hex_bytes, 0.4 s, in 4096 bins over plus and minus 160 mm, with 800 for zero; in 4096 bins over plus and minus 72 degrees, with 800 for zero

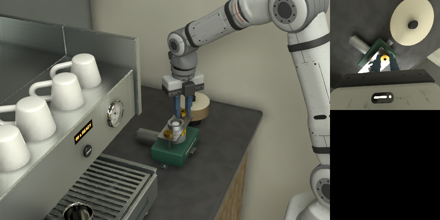R 48 762 1176, 0 100 0, 91 0 41, 23. Base. Camera 864, 0 54 84, 100 0 0

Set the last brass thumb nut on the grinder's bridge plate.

8037FA80280C804DB9DE8800800800
